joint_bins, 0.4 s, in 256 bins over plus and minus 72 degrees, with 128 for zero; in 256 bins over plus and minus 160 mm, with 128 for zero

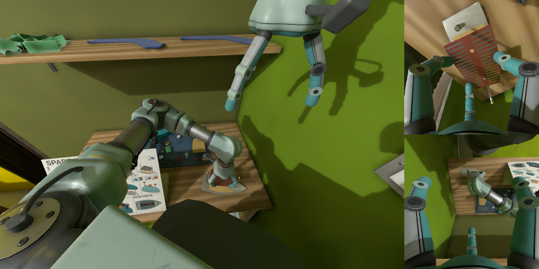R joints 161 -3 -132 82 -43 100 109, 383 22 556, 0 0 -100, 0 100 0, 142, tips 0 -82 147, 71 41 147, -71 41 147. L joints 81 26 -105 113 100 -91 -40, 420 73 87, 2 1 -100, 93 37 2, 77, tips 0 51 146, 34 -26 146, -37 -27 146. Torso joints 396. Base. Camera 113 23 678, 64 31 -70, 42 -91 -1

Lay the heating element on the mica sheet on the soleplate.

128 128 128 128 128 128 128 255 128 128 128 128 128 128 128 128 128 124 127 127 124 124 130 126 112 128 128 128 128 128 128 128 128 128 128 128 128 128
